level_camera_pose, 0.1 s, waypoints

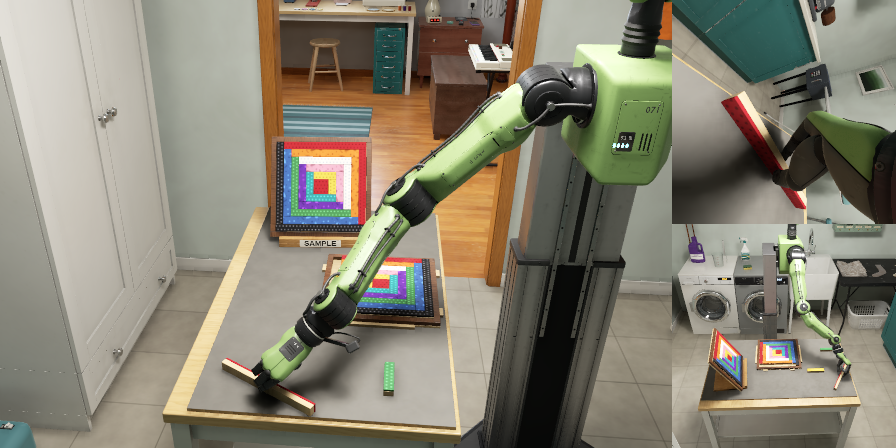R -140 914 1011, -46 82 33, -58 0 -82, 7, tips 15 31 125, 15 61 127, 6 43 74, -9 40 66. Base. Camera 946, 0 47 88, 100 0 0
R465728503454582533442500418007t500500500i500500500m500500500r500500500 B500500500

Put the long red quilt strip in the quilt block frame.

R465728503453582533442500418000t502519494i503482493m500500497r500500497 B501500500
